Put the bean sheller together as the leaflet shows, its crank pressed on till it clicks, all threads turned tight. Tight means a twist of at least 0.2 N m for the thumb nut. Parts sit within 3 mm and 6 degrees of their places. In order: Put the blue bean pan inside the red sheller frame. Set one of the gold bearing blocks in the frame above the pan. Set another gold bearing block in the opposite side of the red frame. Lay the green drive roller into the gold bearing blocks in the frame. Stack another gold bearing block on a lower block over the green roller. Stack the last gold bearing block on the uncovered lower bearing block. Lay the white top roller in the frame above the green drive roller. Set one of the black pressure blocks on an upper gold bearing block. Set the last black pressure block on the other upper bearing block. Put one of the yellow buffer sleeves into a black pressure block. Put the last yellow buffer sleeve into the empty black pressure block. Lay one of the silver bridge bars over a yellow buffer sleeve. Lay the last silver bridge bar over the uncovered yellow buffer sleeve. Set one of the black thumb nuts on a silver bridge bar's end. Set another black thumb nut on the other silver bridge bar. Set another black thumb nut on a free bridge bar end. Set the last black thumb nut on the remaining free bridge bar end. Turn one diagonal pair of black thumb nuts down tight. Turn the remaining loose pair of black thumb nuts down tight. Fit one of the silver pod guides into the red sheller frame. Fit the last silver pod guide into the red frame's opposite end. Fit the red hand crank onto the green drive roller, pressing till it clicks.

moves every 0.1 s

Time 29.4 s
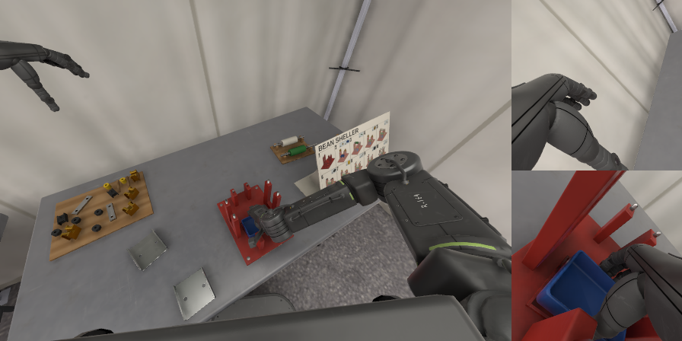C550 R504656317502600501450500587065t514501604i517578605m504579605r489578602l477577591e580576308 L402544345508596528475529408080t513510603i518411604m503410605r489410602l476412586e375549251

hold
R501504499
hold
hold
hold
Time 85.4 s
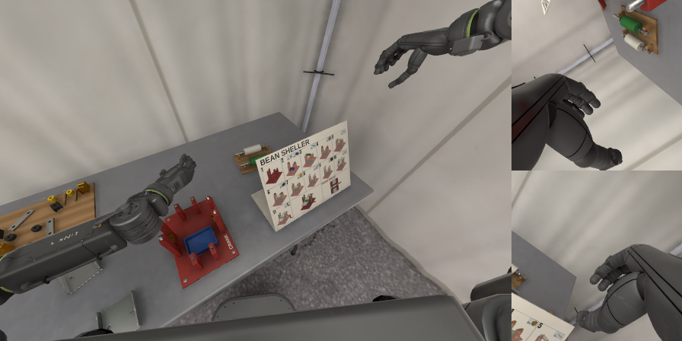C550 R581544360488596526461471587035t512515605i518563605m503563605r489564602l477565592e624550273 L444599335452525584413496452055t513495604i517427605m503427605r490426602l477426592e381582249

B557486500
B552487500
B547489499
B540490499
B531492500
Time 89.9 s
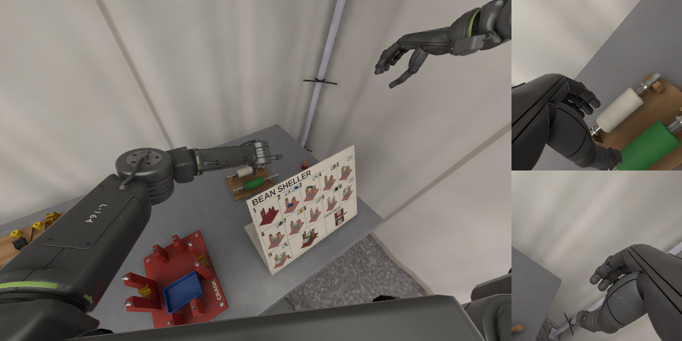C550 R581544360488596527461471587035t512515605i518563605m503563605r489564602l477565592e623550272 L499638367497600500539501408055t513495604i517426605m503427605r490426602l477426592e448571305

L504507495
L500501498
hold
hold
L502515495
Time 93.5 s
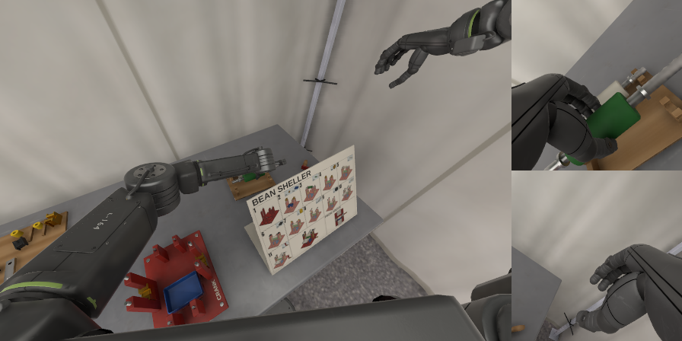C550 R581544360487596527461471587035t512515605i518563605m503563605r489564602l477565592e623550272 L502641364500600500540500408032t513483605i518439605m503438605r490439602l477427592e448578302

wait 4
L497499499
hold
hold
hold
L499498498
Le501497501
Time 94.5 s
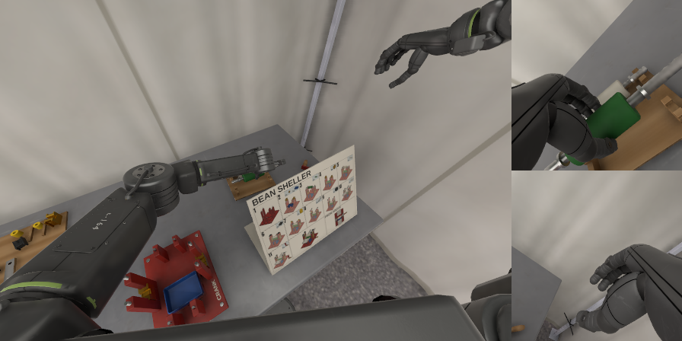C550 R581544359488596527461471587035t512515605i518563605m503563605r489564602l477565592e623550272 L501641364500600500540500408032t513483605i518439605m503438605r490439602l477427592e447578302

hold
L493489497500502500500e491487504
L481473494500506500500e472469507
L468457491500510500500e456447509
L460448488500512499500t500471490m500509498l500499500e449434506
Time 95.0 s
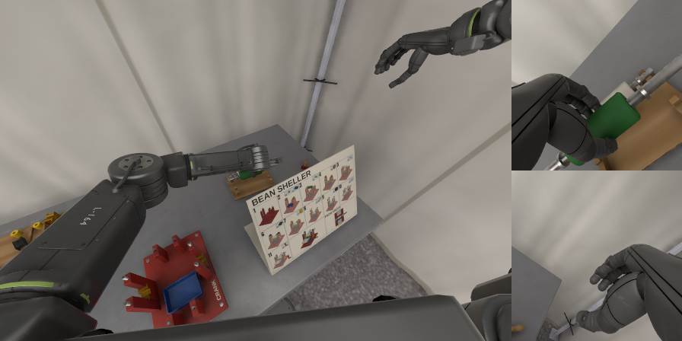C550 R581544359487596527461471587035t512515605i518563605m503563605r489564602l477565592e623550272 L497635363500600501536501407032t514483605i518439605m503439605r490439602l477427592e440571304

L456445486500513499500e447433499
L456444486499513499500e447443491
L456443486499513500500e448452484
L457443486499513500500
L457443486499513500500
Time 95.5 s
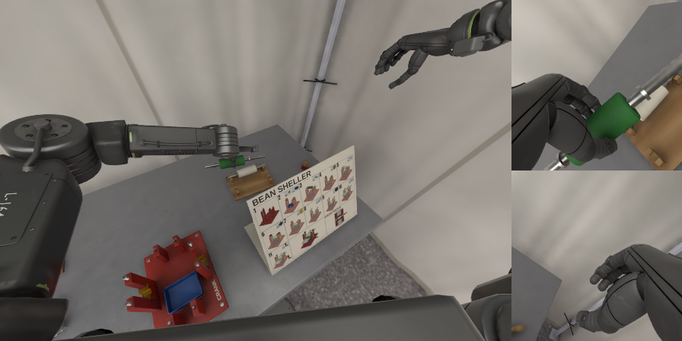C550 R581544360487596527461471587035t512515605i518563605m503563605r489564602l477565592e623550272 L481614358501600501519500402032t513483605i518439605m503438606r490439602l477426592e419548301

L457443487500514500500
L464452489500511500500
L477468492500508500500
hold
hold
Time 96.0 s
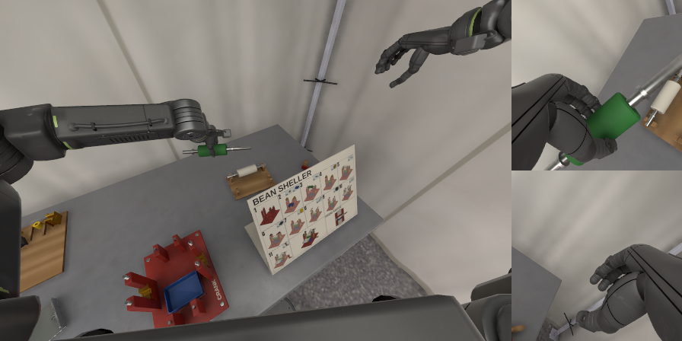C550 R582544360488596527461471587035t512515605i518563605m503563605r489564602l477565592e624550272 L469598355501600500505500400032t513483604i518439605m503438606r490439602l477426592e405540292

hold
L499498499
B499500501
B493499507
B482496518
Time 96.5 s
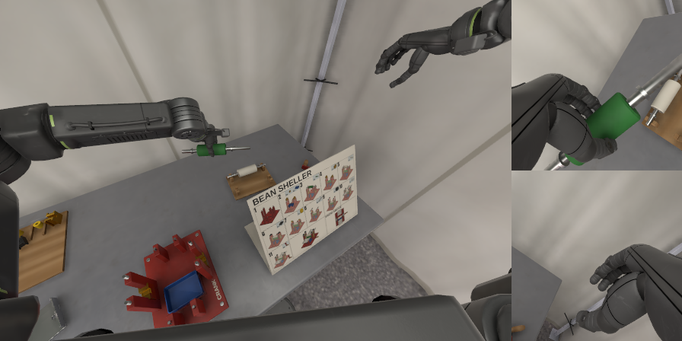C550 R582544359488596526461471587035t512515605i518563605m503563605r489564602l477565592e623550271 L468598355501600500505500400032t513483604i518439605m503438606r490439602l477426592e404540291

B469492532
B457488544
B447486554
B439484561
B436482565
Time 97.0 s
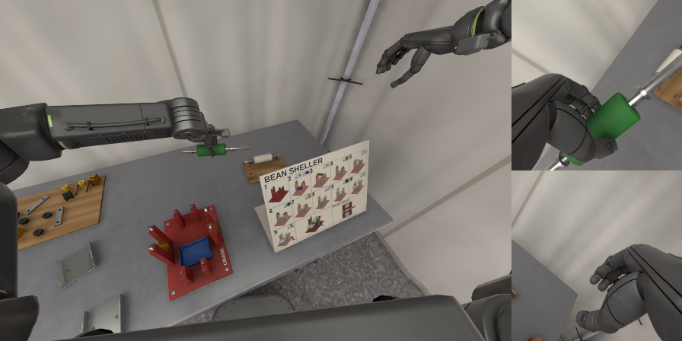C550 R582543359488596527461471587035t512515605i518563605m503563605r489564602l477565592e624550271 L468597354501600500505500400032t513483604i518439605m503438606r490439602l477426592e404540291

B435482566
B438483564
B443484559
B451486550
B461490540
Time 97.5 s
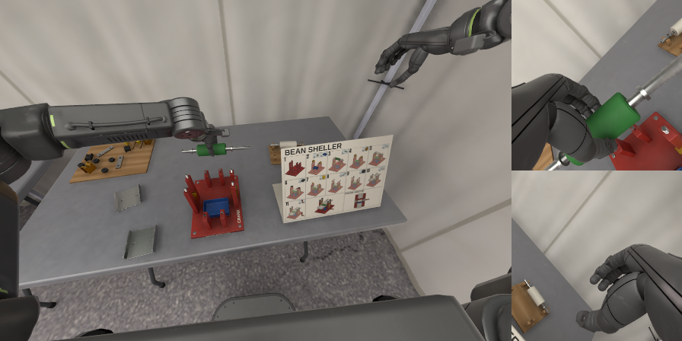C549 R582544360488596527461471587035t512515605i518563605m503563605r489564602l477565592e624550273 L468597355501600500505500400032t513483604i518439605m503438606r490439602l477426592e405540293

B473494528
B486497515
hold
hold
hold
